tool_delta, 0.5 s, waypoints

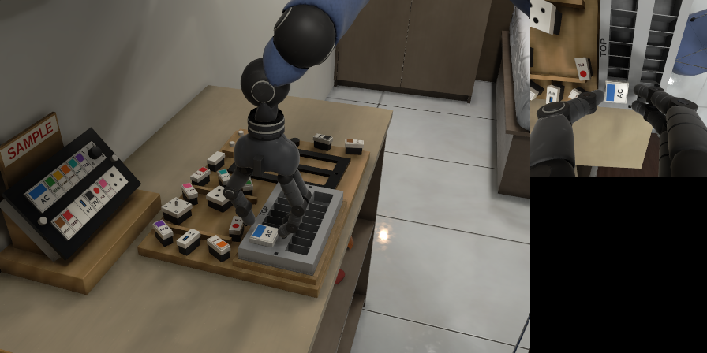R -1 592 787, 0 100 0, 95 0 -30, 47, tips 0 -35 176, 15 34 178, -15 34 178. Base. Camera 697, -1 54 84, 100 1 0

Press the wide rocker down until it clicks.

R500533504499500500501t500501500i500500500m500500500 B500500500
